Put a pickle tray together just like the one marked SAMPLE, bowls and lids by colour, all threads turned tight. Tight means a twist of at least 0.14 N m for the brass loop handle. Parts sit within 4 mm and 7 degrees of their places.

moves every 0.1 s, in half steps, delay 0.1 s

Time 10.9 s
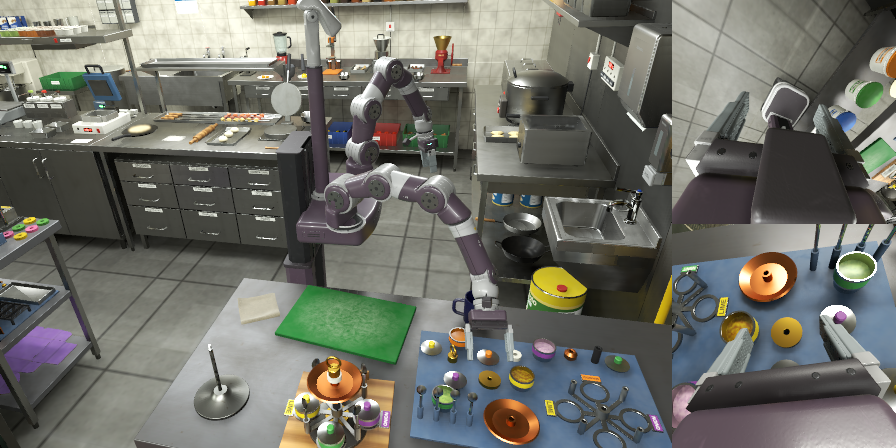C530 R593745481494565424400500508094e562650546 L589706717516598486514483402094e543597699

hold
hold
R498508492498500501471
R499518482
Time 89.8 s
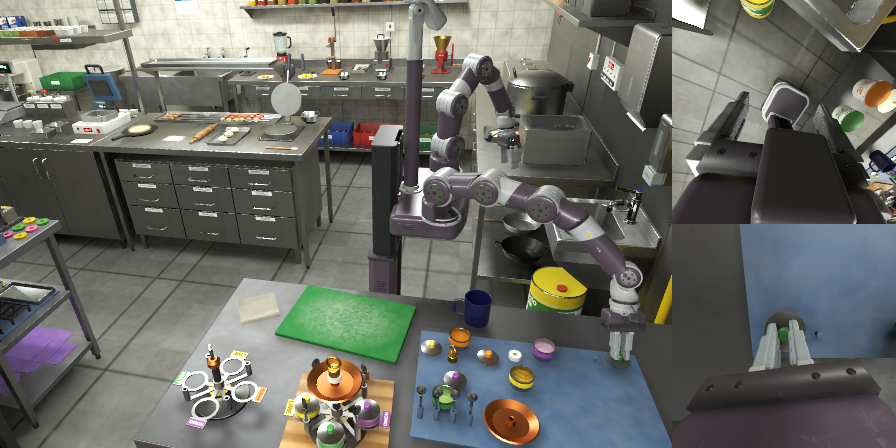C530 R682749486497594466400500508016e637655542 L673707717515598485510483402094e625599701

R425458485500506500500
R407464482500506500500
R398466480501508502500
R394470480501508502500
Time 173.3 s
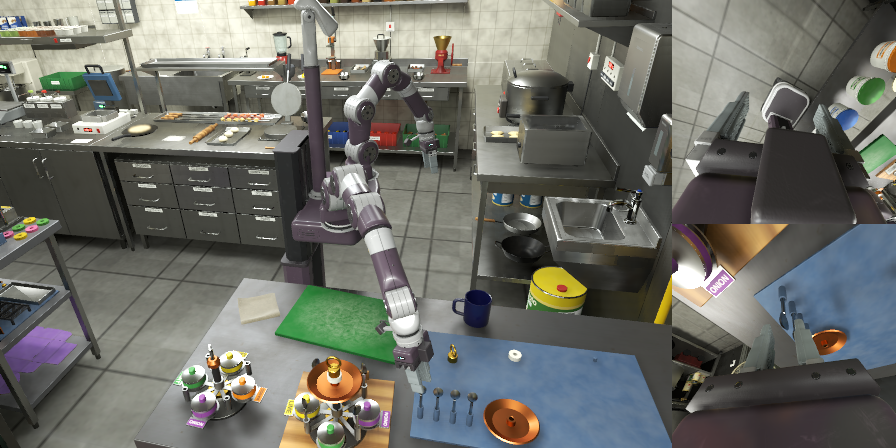C530 R543734450522596485556500583030e513649519 L590706714515598485510483402094e541600697

R502522501
R501512502
R499506502
R498502501
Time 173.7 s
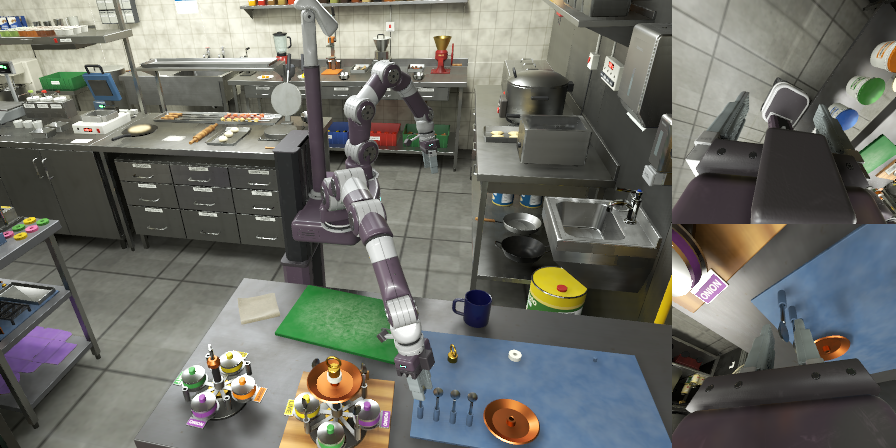C530 R544738450523596485556500583030e513651518 L590706714515598485510483402094e541600697

hold
R499500502
R499498502500500500469
hold
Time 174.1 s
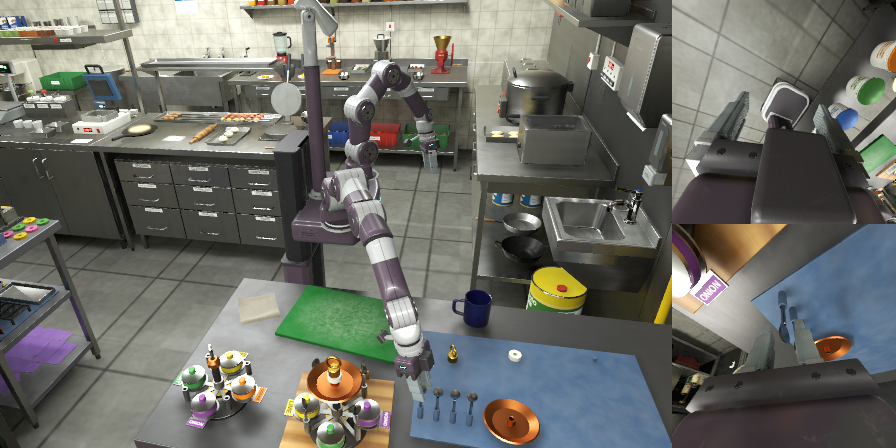C530 R543738450523596485556500583030e513652518 L590706714515598485510483402094e541600697

hold
hold
hold
hold
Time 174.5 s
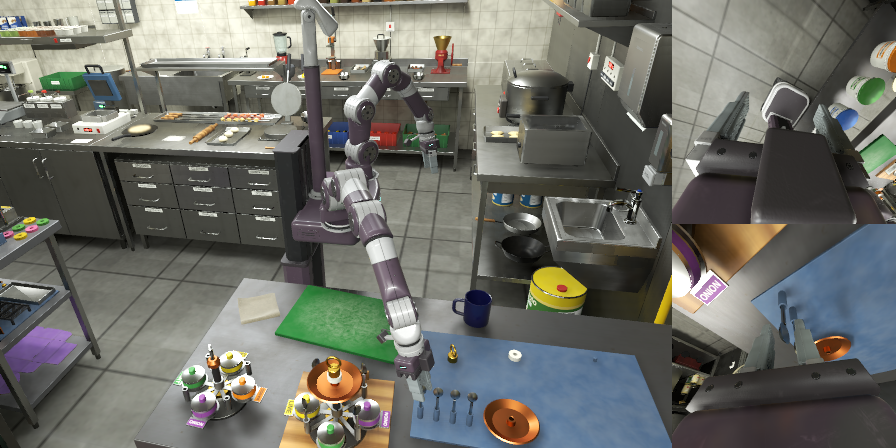C530 R543738450523596485556500583004e513652518 L590706714515598485510483402094e541600697

hold
hold
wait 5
R499496504
hold
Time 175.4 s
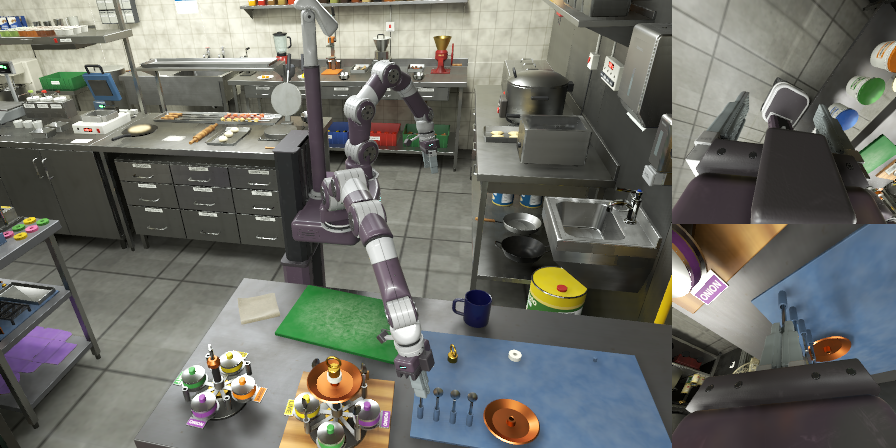C530 R543738449522596484556500583004e513652518 L590706714515598485510483402094e541600697

hold
R499484504
R499470504
R499454504
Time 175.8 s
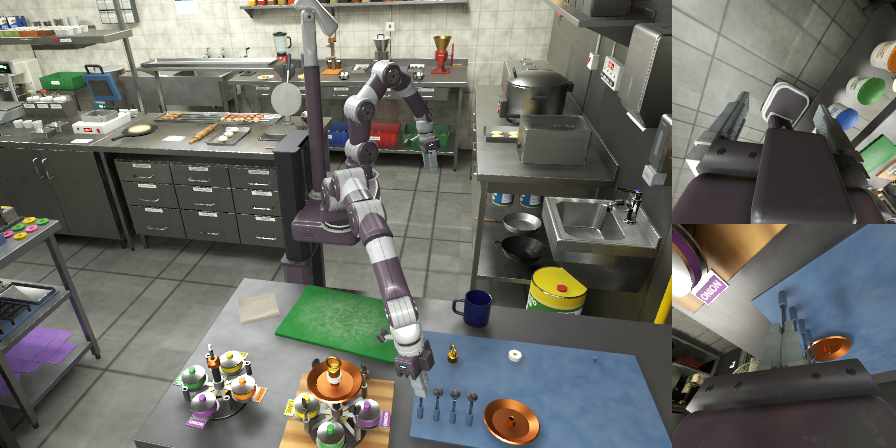C530 R543736450522596484556501583004e513650519 L590706714515598485510483402094e541600697

R497444509
R483444532500502500500
R465448558502502499500
R443452569502502499500
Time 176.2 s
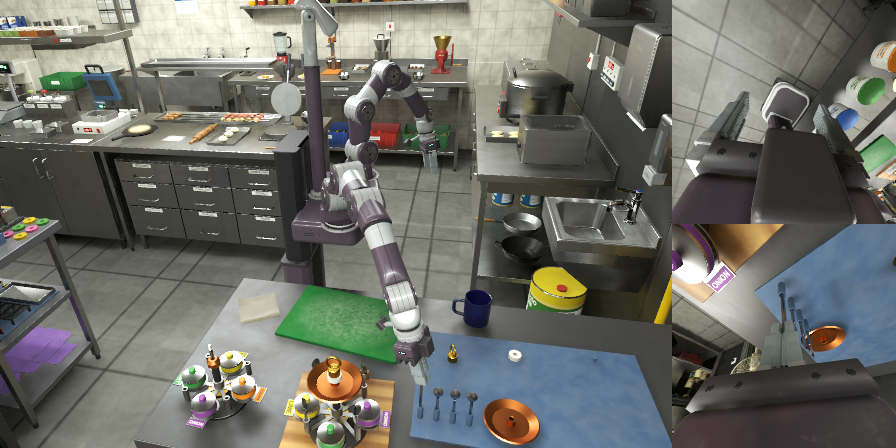C530 R541726454523596483557501582004e511637525 L590706714515598485510484402094e541600697

R424456568
R412462562502502501500
R407468553502504501500
R403470546502506501500
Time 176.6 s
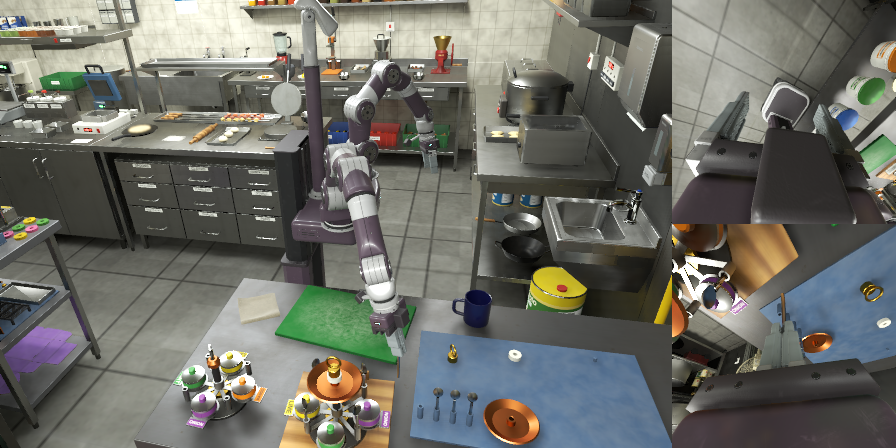C530 R526717467523596483558501581004e501622536 L590706714515598485510483402094e541600697

R399472540502508501500
R396474537502512501500
R395478533502514501500
R393482528501514502500
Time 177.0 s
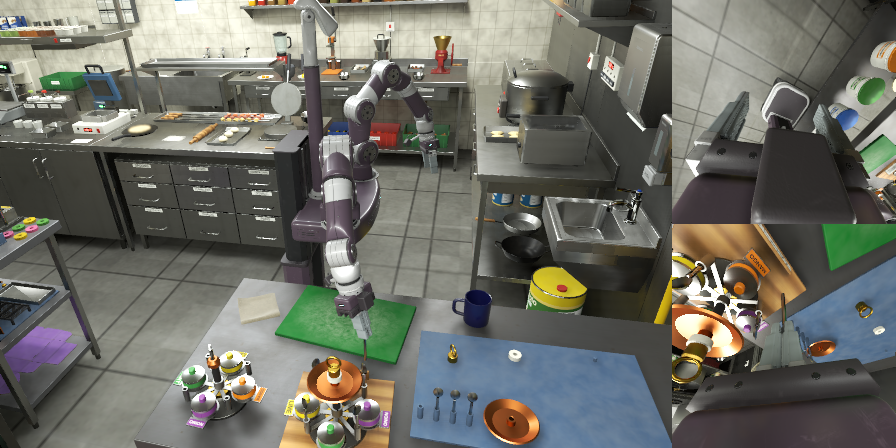C530 R504712476522596482564500577004e491615544 L590706714515598485510483402094e541600697

R390484524501514502500
R390486522501516502500
R391490518501518502500
R389494514501518502500
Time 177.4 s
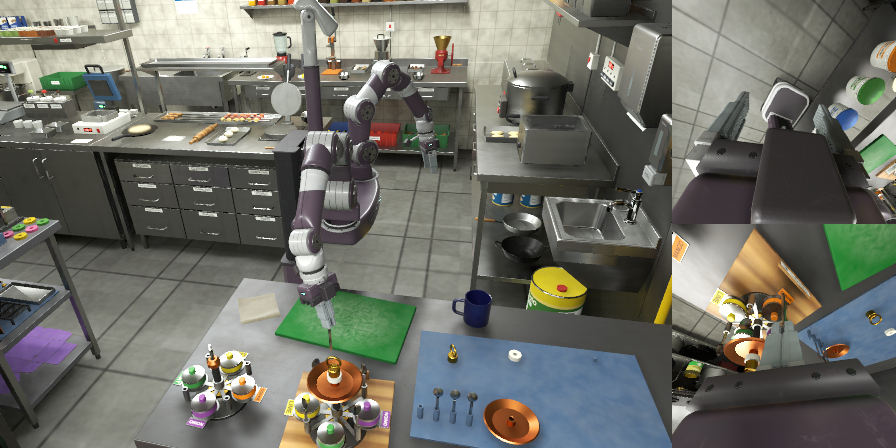C530 R482708481520596479572500569004e482613549 L590706714515598485510483402094e541600697

R386498511501518502500
R387502507501518502500
R388508502501518502500
R389514498501516502500
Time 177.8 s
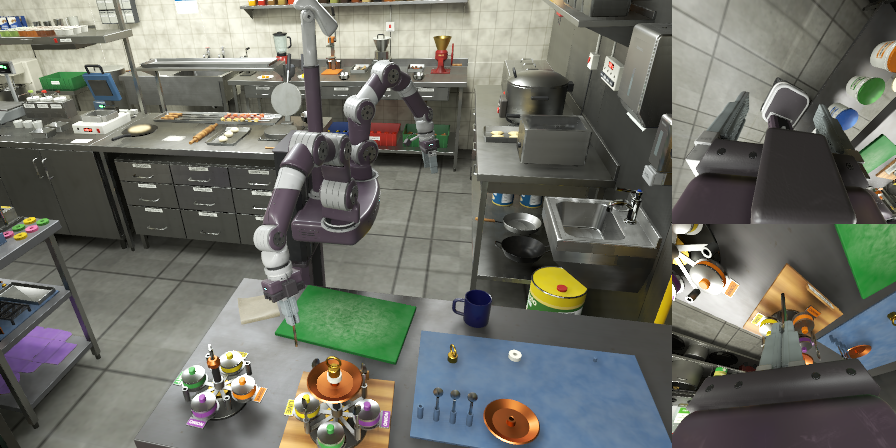C530 R458708483517596477581500559004e472615548 L590706714515598485510483402094e541600697

R392518495501516502500
R403522491501514502500
R417524489499510502500
R438520489499506502500
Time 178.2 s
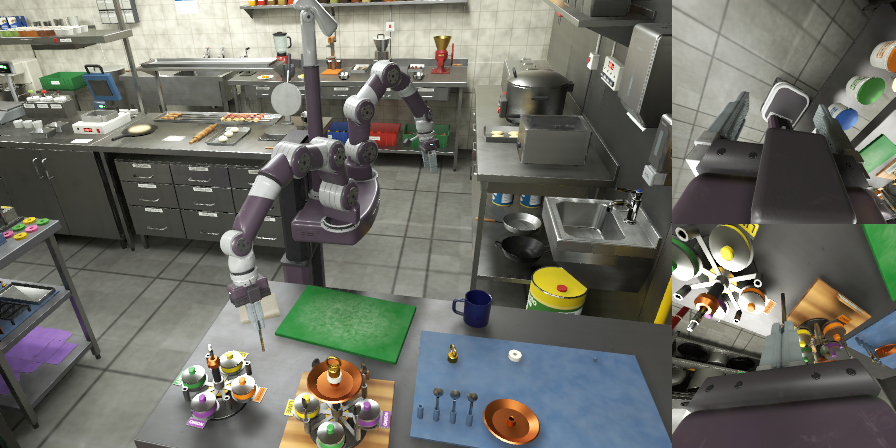C530 R437713482515596477586499551004e461623544 L590706714515598485510483402094e541600697

R456514492499504502500
R477508494
hold
hold
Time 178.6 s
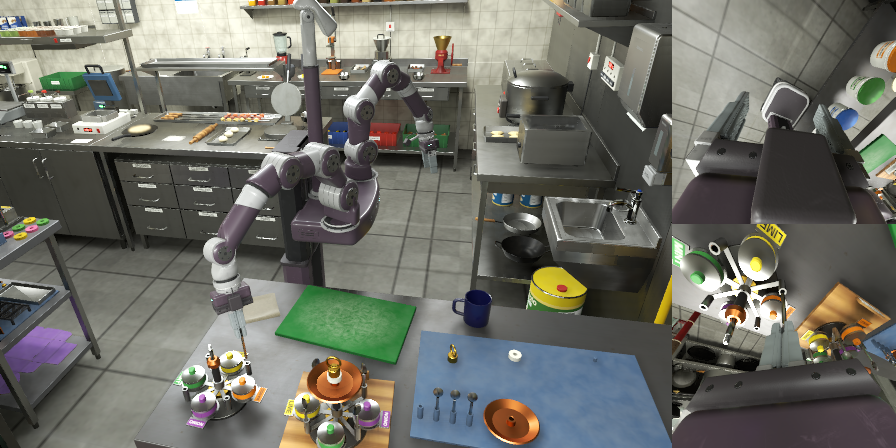C530 R429716480514596476587500549004e457626543 L590706714515598485510483402094e541600697

R501498502
hold
hold
R502498499
hold
